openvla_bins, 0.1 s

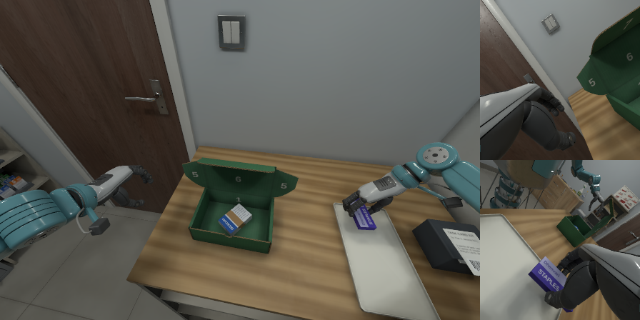R 362 155 546, 0 74 67, -100 1 -1, 40, tips 15 18 124, 21 74 125, 4 74 125. L -264 85 498, 22 45 87, -9 90 -44, 46, tips 15 -17 124, 21 -77 126, 4 -78 125. Base. Head -2 42. Camera 550, 0 -74 -67

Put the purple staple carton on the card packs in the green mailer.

116 124 119 128 134 134 68 128 128 128 128 128 128 128 128 128 128 128 128 128 128 128 122 128 128 128 128 128 128 128 128 128 128 128 128 128 128
